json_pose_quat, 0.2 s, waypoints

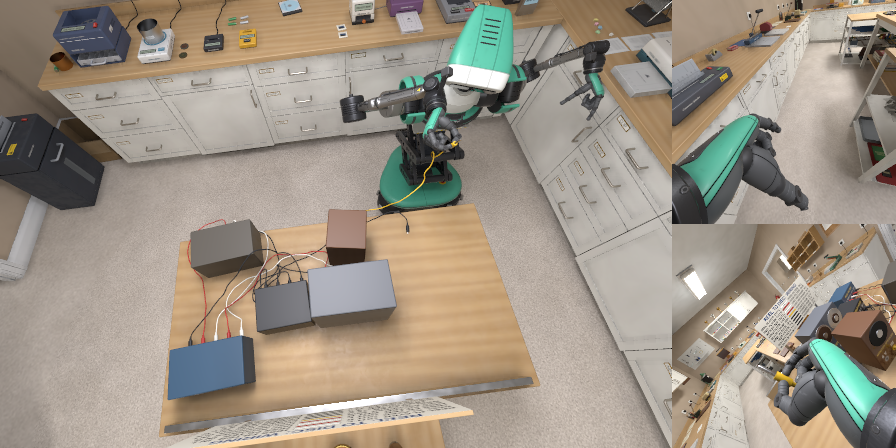R 579 -229 408, 86 50 -14, 50 -87 -1, 0, tips 17 35 106, 18 56 108, 6 45 63, -10 43 55, -22 42 51. L 259 448 139, 27 -41 -87, -83 -55 1, 72, tips 15 12 123, 15 -106 123, 6 -43 75, -10 -40 67, -21 -39 60. Base. Camera 1108 -587 1110, -43 0 -90, 10 99 -5
{"right": {"position": [0.579, -0.229, 0.408], "rotation": [0.175, -0.729, -0.191, -0.633], "gripper": 0.000, "thumb": [0.017, 0.035, 0.106], "index": [0.018, 0.056, 0.108], "middle": [0.006, 0.045, 0.063], "ring": [-0.010, 0.043, 0.055], "little": [-0.022, 0.042, 0.051]}, "left": {"position": [0.259, 0.448, 0.139], "rotation": [0.122, 0.853, -0.456, 0.222], "gripper": 0.072, "thumb": [0.015, 0.012, 0.123], "index": [0.015, -0.106, 0.123], "middle": [0.006, -0.043, 0.075], "ring": [-0.010, -0.040, 0.067], "little": [-0.021, -0.039, 0.060]}, "base": [0.000, 0.000, 0.000]}

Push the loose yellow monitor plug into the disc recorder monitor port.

{"right": {"position": [0.532, -0.237, 0.402], "rotation": [0.189, -0.730, -0.211, -0.622], "thumb": [0.021, 0.059, 0.090], "index": [0.024, 0.034, 0.090], "middle": [0.006, 0.045, 0.062], "ring": [-0.010, 0.043, 0.056], "little": [-0.021, 0.042, 0.051]}}
